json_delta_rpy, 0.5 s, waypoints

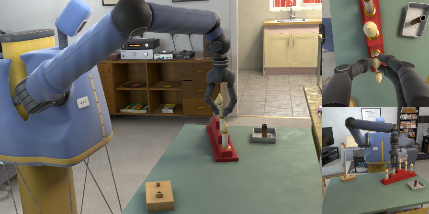R 723 77 170, 0 0 -100, 98 17 0, 11, tips 0 -18 177, 15 15 178, -15 15 178. Camera 1118 -1446 615, -38 89 -26, 92 38 -6

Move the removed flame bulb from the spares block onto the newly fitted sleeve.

{"arm": {"position": {"x": 1.3, "y": -1.3, "z": -0.2}, "rotation": {"roll": 0.1, "pitch": 0.1, "yaw": 16.4}, "grip": 0.15, "thumb": {"thumb_x": 0.0, "thumb_y": -6.4, "thumb_z": 0.2}, "index": {"index_x": 0.0, "index_y": 7.5, "index_z": 0.0}, "middle": {"middle_x": 0.0, "middle_y": 7.5, "middle_z": 0.1}}}
